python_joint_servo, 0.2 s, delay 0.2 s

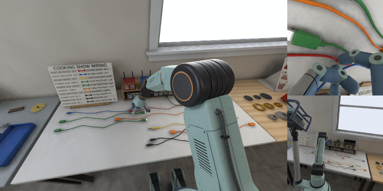R joints -12 28 95 30 44 -100, 492 205 8, 0 39 -92, 0 92 39, 22, tips 0 27 99, 13 8 133, -13 7 133. Torso joints 164. Base. Head -8 45. Camera 61 199 596, 70 -10 -71, -14 -99 0
arm.servo_j([-0.206, 0.497, 1.662, 0.521, 0.774, -1.740])
arm.gripper.move(0.022)
arm.move_thumb(0.000, 0.027, 0.099)
arm.move_index(0.013, 0.008, 0.133)
arm.move_middle(-0.013, 0.007, 0.133)
torso.move(0.164)
base.move(0.000, 0.000, 0.000)
head.move(-0.139, 0.786)

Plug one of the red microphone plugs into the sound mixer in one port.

arm.servo_j([-0.205, 0.517, 1.661, 0.531, 0.757, -1.754])
arm.move_thumb(0.000, 0.027, 0.100)
head.move(-0.139, 0.788)
